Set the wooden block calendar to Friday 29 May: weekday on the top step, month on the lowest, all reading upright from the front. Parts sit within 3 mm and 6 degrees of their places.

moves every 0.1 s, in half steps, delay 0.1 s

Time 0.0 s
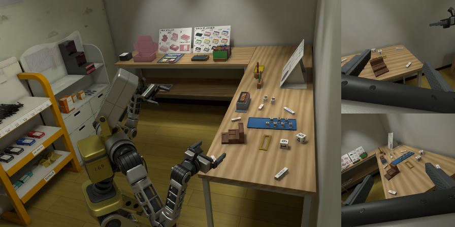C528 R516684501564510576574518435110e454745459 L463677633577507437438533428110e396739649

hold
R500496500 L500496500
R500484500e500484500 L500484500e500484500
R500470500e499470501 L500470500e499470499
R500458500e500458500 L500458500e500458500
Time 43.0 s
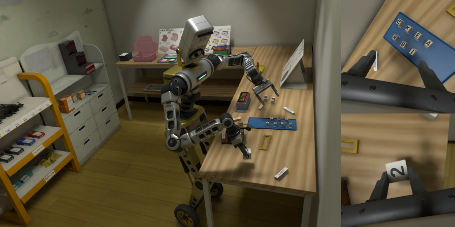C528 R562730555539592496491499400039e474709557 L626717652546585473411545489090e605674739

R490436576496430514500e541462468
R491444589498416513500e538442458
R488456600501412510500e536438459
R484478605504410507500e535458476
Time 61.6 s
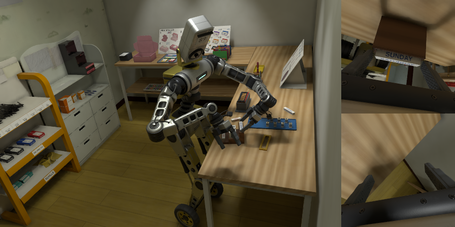C528 R543717544537585463558447438108e454679543 L569731611431571512483500401108e605694677

L500500500
L501498499
L507486499
L514472498
L523458496
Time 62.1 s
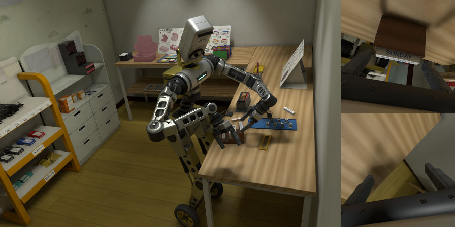C528 R543717544537585463558447438108e454679543 L571728611430571512483500401108e606692677

L529446496
L534428493e519450491
L539412492e525428491
L540406494e523420490
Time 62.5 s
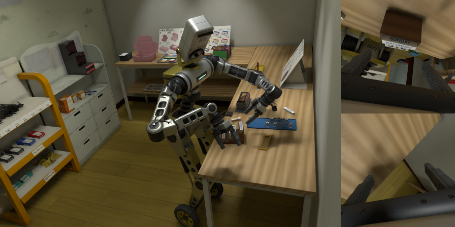C528 R543717544537585463558447438108e454679543 L578712610431571512483500401108e610682675

L536410495e517420492
L529424496e510434491
L521442497e506444492
L511470498
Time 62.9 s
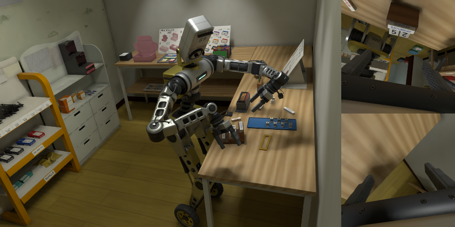C528 R543717544537585463558447438108e454679543 L585696609431571512483500401108e613667673

L504490499
hold
hold
hold
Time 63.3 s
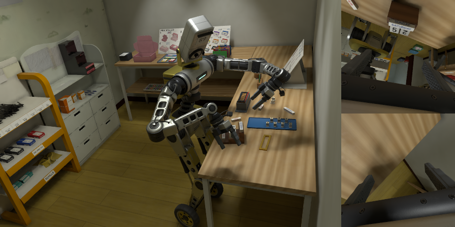C528 R543717544537585463558447438108e454679543 L585695609430571512483500401108e613665673

hold
hold
hold
hold
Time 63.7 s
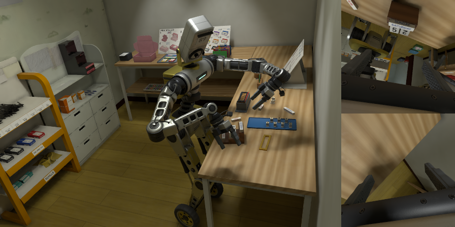C528 R543717544537585463558447438108e454679543 L585695609430571512483500401108e613666673

hold
hold
hold
hold
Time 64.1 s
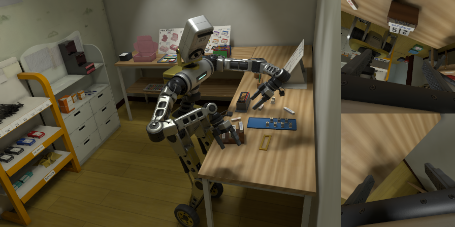C528 R543717544537585463558447438108e454679543 L585695609430571512483500401108e613666673

done
